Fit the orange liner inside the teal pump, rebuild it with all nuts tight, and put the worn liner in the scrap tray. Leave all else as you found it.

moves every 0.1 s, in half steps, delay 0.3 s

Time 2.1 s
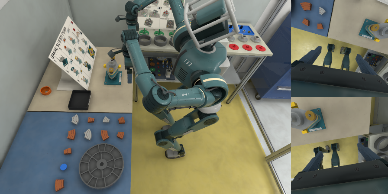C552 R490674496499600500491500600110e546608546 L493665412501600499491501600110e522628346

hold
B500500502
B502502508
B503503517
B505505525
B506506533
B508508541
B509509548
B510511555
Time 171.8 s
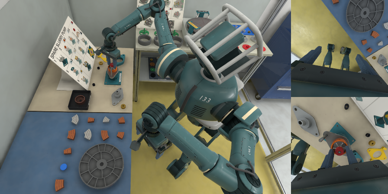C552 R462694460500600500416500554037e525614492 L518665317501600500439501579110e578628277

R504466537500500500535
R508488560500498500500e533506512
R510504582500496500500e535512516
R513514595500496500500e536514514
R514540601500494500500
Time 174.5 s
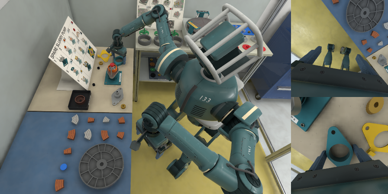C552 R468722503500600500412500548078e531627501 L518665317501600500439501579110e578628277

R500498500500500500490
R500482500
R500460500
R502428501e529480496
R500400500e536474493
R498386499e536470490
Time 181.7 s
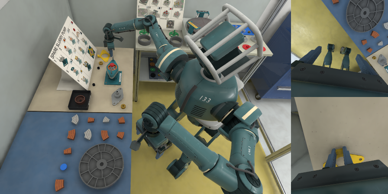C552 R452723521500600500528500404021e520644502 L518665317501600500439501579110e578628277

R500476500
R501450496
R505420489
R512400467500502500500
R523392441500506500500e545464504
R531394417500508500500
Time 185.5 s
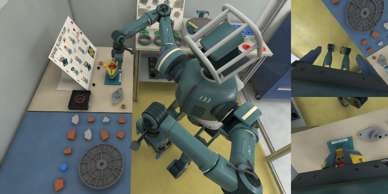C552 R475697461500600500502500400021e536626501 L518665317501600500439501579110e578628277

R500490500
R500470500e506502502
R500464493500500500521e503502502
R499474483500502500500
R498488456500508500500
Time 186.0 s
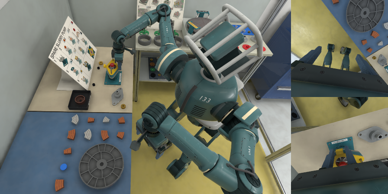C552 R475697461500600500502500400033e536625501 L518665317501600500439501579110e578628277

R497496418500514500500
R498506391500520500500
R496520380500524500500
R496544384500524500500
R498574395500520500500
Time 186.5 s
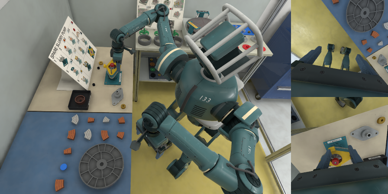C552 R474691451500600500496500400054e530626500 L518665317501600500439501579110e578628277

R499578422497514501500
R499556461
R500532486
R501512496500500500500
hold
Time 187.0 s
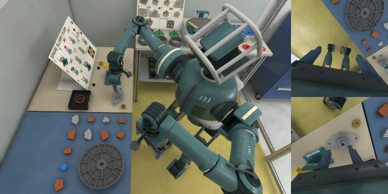C552 R473705423500600500478500403054e501643492 L517665317501600500439501579110e578628277

hold
hold
R503518499
R504536498
R501546498
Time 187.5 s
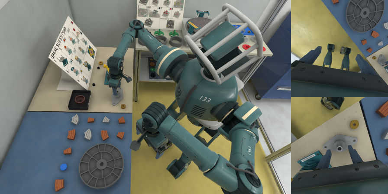C552 R473709421500600500477500403054e498647491 L518665317501600500439501579110e578628277

R500548500
R500538500
R500522500500500500460
R500510500500500500460
R500504500500500500460
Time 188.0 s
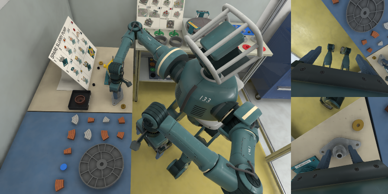C552 R474719420500600500477500403054e497649490 L518665317501600500439501579110e578628277

R500500500500500500460
R500498500500500500490
R500480500500500500490
R500454500500500500490
R498418499
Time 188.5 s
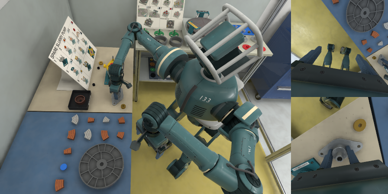C552 R474721420500600500477500403041e497650490 L518665317501600500439501579110e578628277

R499390502
R495376511500498500500
R491378528500496500500e521480512
R482400563500490500500e554452527
R473426595500484500500
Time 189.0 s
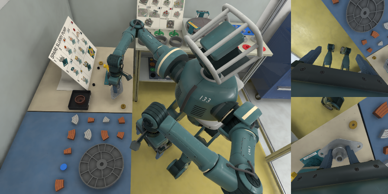C552 R474701421500600500477500403041e499646491 L518665317501600500439501579110e578628277

R468458613500478500500
R467486618502476501500
R467498610503478499500
R472500596502482501500
R481508564502488501500
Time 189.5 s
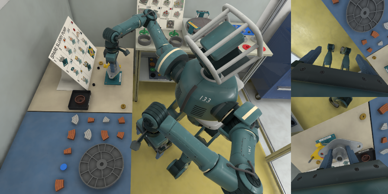C552 R468681443500600499491499400041e515633498 L518665317501600500439501579110e578628277

R492512531e507508504
R496508509e501508503
hold
hold
hold
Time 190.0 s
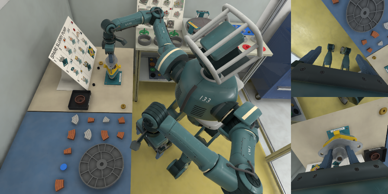C552 R463683461500600500502500400041e526631501 L518665317501600500439501579110e578628277

R503516499
R504532498
R503542499
R500542500
R500534500
R501520498500498500500
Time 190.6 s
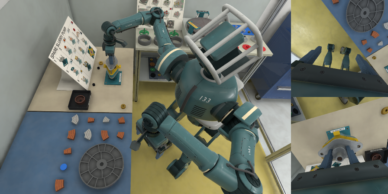C552 R463686461500600500502500400041e526631501 L518665317501600500439501579110e578628277

R501510498
R500502500
hold
hold
R500502500500500500512
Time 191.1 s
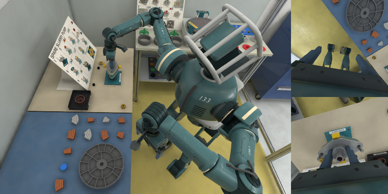C552 R463694461500600500503500400041e526631501 L518665317501600500439501579110e578628277

hold
hold
hold
R500494500
R500482500
R500460500
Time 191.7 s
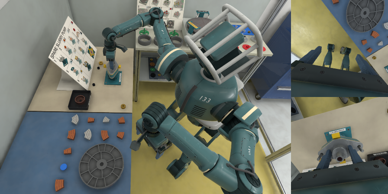C552 R463694461500600500503500400053e525631501 L518665317501600500439501579110e578628277

R499436502
R495434504500496500476
R488452507500486500500
R473476518500470500500
R451492534500448500500
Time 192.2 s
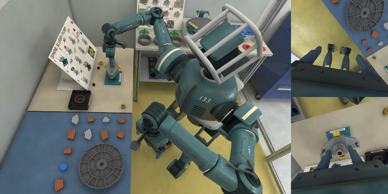C552 R463686461500600500503500400053e526630501 L518665317501600500439501579110e578628277

R433514547500434500500
R424538553500428500500
R421566558500426500500
R422588556500426500500
R436598546502434501500
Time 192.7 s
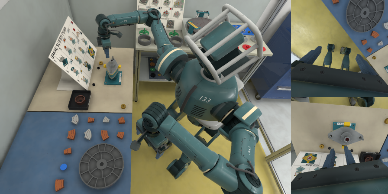C552 R453680468500600500538500407029e520633500 L518665317501600500439501579110e578628277

R453602534502448501500
R474594521502466501500
R490582508
R499562502
R500540500499500502500
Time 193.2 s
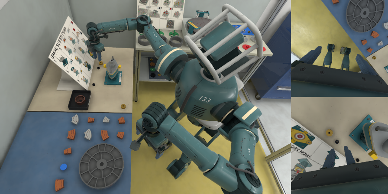C552 R435702481501600500585499447029e508642496 L518665317501600500439501579110e578628277

R500520500
hold
hold
hold
R500514500
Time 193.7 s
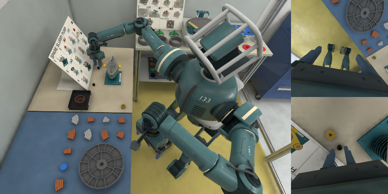C552 R434717482500600500588500452029e505645495 L518665317501600500439501579110e578628277

R500526500
R500526500
R501518498500500500470
R501510498
hold
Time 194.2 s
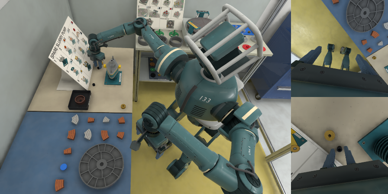C552 R434720482500600500588500452029e505645495 L518665317501600500439501579110e578628277

hold
R500498500
R500484500
R500462500e508500506
R500430500
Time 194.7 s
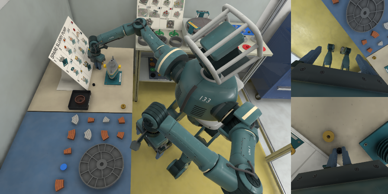C552 R434722482500600500588500452016e504646495 L518665317501600500439501579110e578628277

R507404500500506500500
R529390496501524498500
R557386487501544498500
R584398482500558500500
R602416481500566500500e588456523
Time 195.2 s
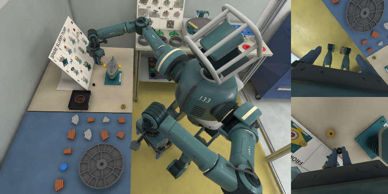C552 R435708482500600500587500451015e507644496 L517665317501600500439501579110e578628277

R597448481500564500500e583464517
R578482485499556497500
R545506489498534496500
R521514494498516499500
hold
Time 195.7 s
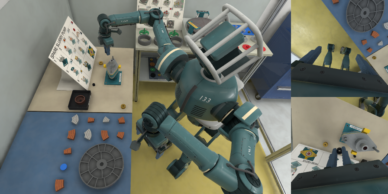C552 R456684477499600501552501414015e527632502 L518665317501600500439501579110e578628277

hold
hold
R498514499
R498528499
R500534500
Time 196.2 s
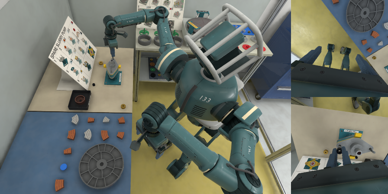C552 R462685476500600500537500407015e532630502 L518665317501600500439501579110e578628277

R500534500
R500526500
R500518500
hold
hold
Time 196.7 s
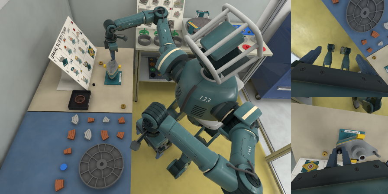C552 R462692476500600500537500407015e532630502 L518665317501600500439501579110e578628277

R500504500
hold
R500504500500500500513
hold
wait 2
R501500498
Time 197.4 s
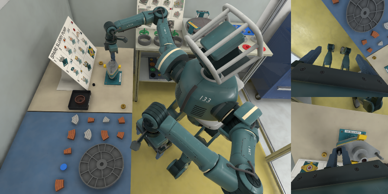C552 R462694476500600500537500407017e532630502 L518665317501600500439501579110e578628277

R501488498
R498470499
R495444497500494500500
R489428488500484500500
R472442469501464498500e460512495
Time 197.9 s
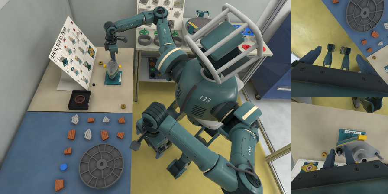C552 R462693476500600500537500407028e532630502 L518665317501600500439501579110e578628277

R454470450501444498500e432528491
R441506434500430500500
R436538423500426500500
R431570420500426500500
R431594420498426499500
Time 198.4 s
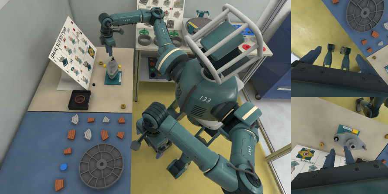C552 R457679469500600500559500419028e524632501 L518665317501600500439501579110e578628277

R436604426497428501500
R443604433499432502500
R461592454501450503500
R479576474501468503500
R492554490
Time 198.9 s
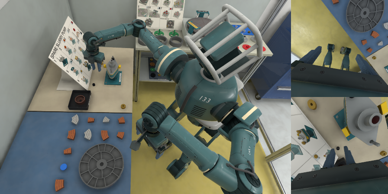C552 R439699449501600500597499476028e499649492 L517665317501600500439501579110e578628277

R497532498500496500500
R500516500
hold
hold
hold
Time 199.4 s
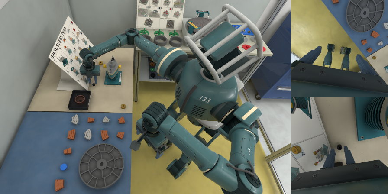C552 R433716442500600500600500503028e492658486 L518665317501600500439501579110e578628277

R500512500
R500524500
R502526501
R500518500500500500471
R500510500
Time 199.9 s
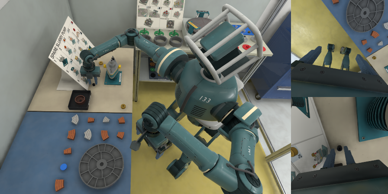C552 R433719442500600500600500503028e492658486 L518665317501600500439501579110e578628277

hold
hold
R499498502
R499484502
R500462500
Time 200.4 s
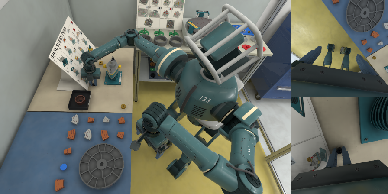C552 R433722442500600500600500503016e492659486 L518665317501600500439501579110e578628277

R503430499
R507404500500494500500
R528390504500470500500
R557388509500448500500
R586396512500432500500
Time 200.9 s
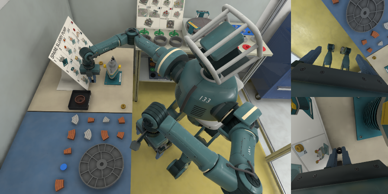C552 R433711442500600500600500503015e493657487 L518665317501600500439501579110e578628277

R604414514501422498500e569444544
R600448512499422497500e571452538
R584482511499430497500e567462530
R555504508499452497500
R527512503499476497500
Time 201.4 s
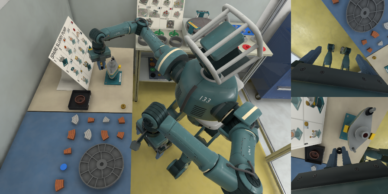C552 R453684445499600500583501556015e504645495 L518665317501600500439501579110e578628277

R509510501499492497500
hold
hold
hold
R500514500
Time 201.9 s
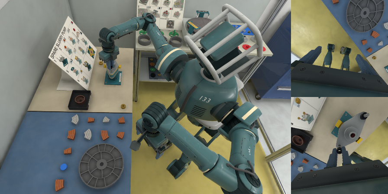C552 R463685446500600500562500578015e515639499 L517665317501600500439501579110e578628277

R500528500
R500536500
R500534500
R500528500
R500518500
hold
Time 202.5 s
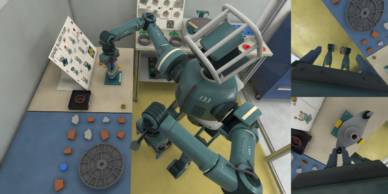C552 R463690446500600500562500578015e515639499 L518665317501600500439501579110e578628277

hold
hold
R500506500500498500513
hold
hold
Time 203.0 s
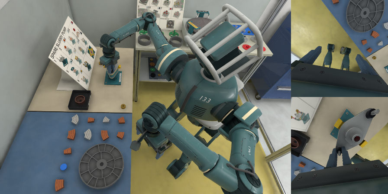C552 R463694446500600500563500578015e515638499 L518665317501600500439501579110e578628277

hold
R499494497
R498480499
R499464497500500500512
R504450493
R512456474500494500500
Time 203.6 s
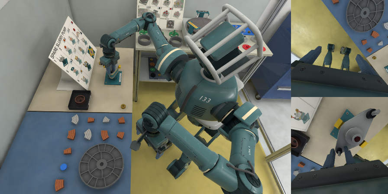C552 R463694446500600500562500579028e515638499 L518665317501600500439501579110e578628277

R522478452500486500500
R534498431500478500500
R541510417500472500500
R545532407500466500500
R543562406498464499500
